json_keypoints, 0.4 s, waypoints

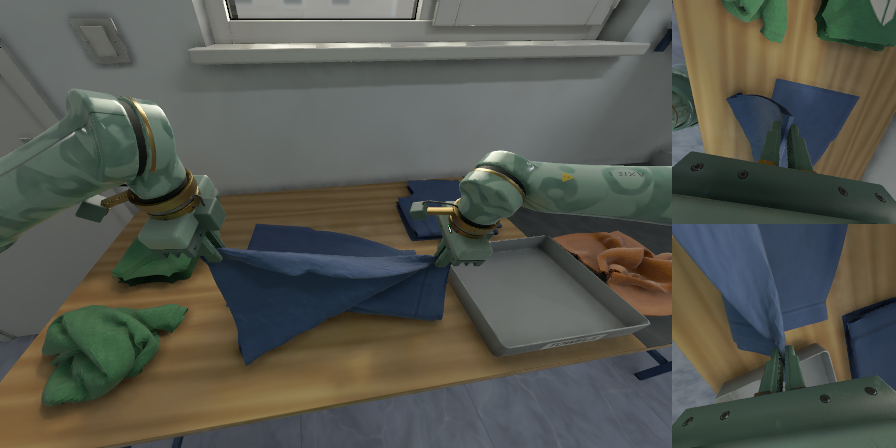R 475 -222 116, 17 1 -98, 99 0 17, 5. L 425 205 200, 18 0 -98, 98 1 18, 11. Base. Head 0 42. Camera 169 0 491, 74 0 -67, 0 -100 0
{"right": {"points": [454.5, -223.0, 234.0, 462.8, -221.6, 113.6, 487.6, -221.6, 118.0]}, "left": {"points": [403.4, 205.7, 317.9, 439.9, 205.5, 202.5, 409.8, 205.1, 197.0]}, "base": [0.0, 0.0, 0.000], "head": [0.000, 0.733]}

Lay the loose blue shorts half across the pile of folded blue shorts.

{"right": {"points": [508.5, -210.5, 220.7, 501.7, -208.9, 100.5, 521.7, -208.6, 101.0]}, "left": {"points": [532.4, 216.5, 316.9, 565.3, 218.6, 200.8, 539.5, 218.5, 196.4]}, "base": [-0.1, 0.0, 0.000]}
